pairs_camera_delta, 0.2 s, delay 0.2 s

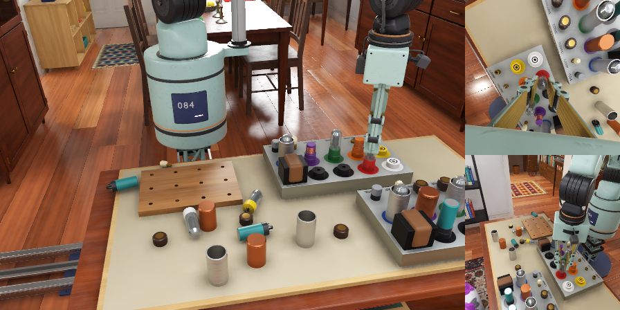R 343 -35 972, 4 86 52, -36 49 -79, 26. Base. Camera 617, -3 -86 -52

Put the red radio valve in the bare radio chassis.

position x=+0 y=-1 z=+0 grip=+13 | base forward=+0 left=+0 turn_left=+0.0
